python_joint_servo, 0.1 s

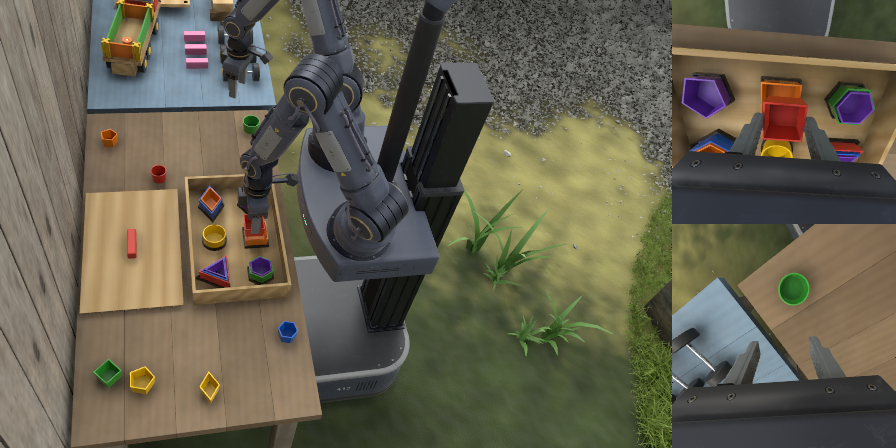R joints 18 19 -28 118 -11 32 -6, 299 -439 131, 0 0 -100, 48 88 0, 59. L joints -49 46 -18 126 -12 21 46, 303 30 97, 1 1 -100, 2 100 1, 50. Torso joints 519. Base. Camera 482 1043 1439, -23 -58 -79, -97 19 14
right.servo_j([0.308, 0.326, -0.493, 2.056, -0.190, 0.560, -0.109])
right.gripper.move(0.059)
left.servo_j([-0.855, 0.809, -0.309, 2.200, -0.208, 0.369, 0.797])
left.gripper.move(0.050)
torso.move(0.519)
base.move(0.000, 0.000, 0.000)

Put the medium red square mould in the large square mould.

left.servo_j([-0.869, 0.835, -0.301, 2.216, -0.194, 0.326, 0.819])
left.gripper.move(0.047)
